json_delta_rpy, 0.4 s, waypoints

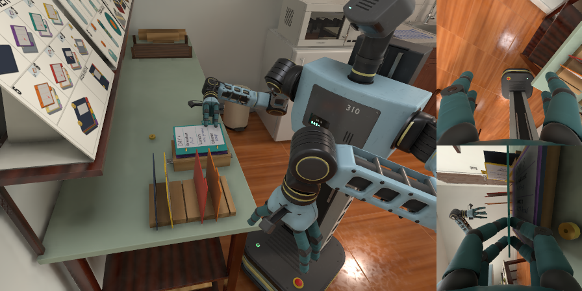R 269 -372 894, 63 74 -22, -11 -20 -97, 0, tips 19 -7 130, 19 6 131, -19 6 131, -19 -6 131. L 500 114 982, 0 0 -100, 0 -100 0, 112, tips 19 66 131, 19 -66 131, -19 -66 131, -19 66 131. Base. Camera 816 231 1449, -55 -56 -62, -74 67 6

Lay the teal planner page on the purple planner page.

{"right": {"position": {"x": 1.0, "y": 2.1, "z": 0.7}, "rotation": {"roll": -4.6, "pitch": 2.6, "yaw": -0.2}, "thumb": {"thumb_x": 0.0, "thumb_y": 13.8, "thumb_z": -7.9}, "index": {"index_x": 0.0, "index_y": -22.7, "index_z": -14.8}, "middle": {"middle_x": 0.0, "middle_y": -22.7, "middle_z": -14.8}, "ring": {"ring_x": 0.0, "ring_y": 23.4, "ring_z": -14.9}}, "left": {"position": {"x": -0.1, "y": 0.1, "z": 0.1}, "rotation": {"roll": -0.1, "pitch": 0.0, "yaw": 0.0}}, "base": {"forward": 0.1, "left": 0.0, "turn_left": 0.0}}
